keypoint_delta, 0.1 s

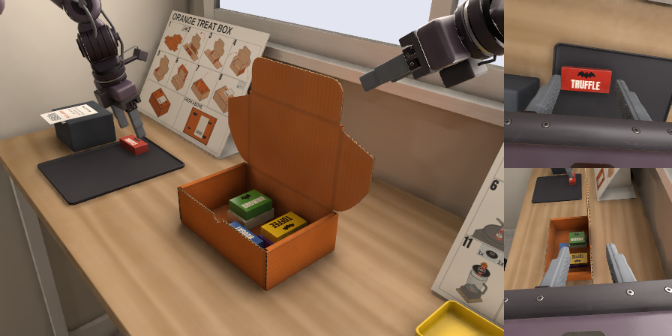R 168 165 562, -52 58 63, 77 -1 64, 46. L -281 411 980, 18 97 16, 67 0 -74, 69. Base. Camera 471, 0 47 88, 100 0 0

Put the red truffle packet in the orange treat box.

R500500500 L500523500515501482483501517 B500500500
